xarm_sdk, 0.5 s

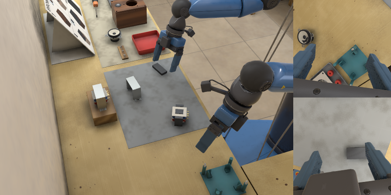R 448 -291 68, 37 11 -92, 27 -96 -1, 84. L 563 152 181, 42 -6 -91, -84 -41 -36, 94. Camera 943 532 908, -30 -61 -73, -88 47 -2
right.set_servo_cartesian([448.5, -290.9, 68.1, -179.4, -22.8, 15.4])
right.set_gripper_position(756)
left.set_servo_cartesian([562.8, 151.8, 181.2, -158.2, -12.6, -68.9])
left.set_gripper_position(850)

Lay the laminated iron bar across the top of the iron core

right.set_servo_cartesian([441.8, -331.8, 47.1, -180.1, -23.8, 8.4])
left.set_servo_cartesian([563.0, 151.8, 181.1, -158.3, -12.6, -68.9])
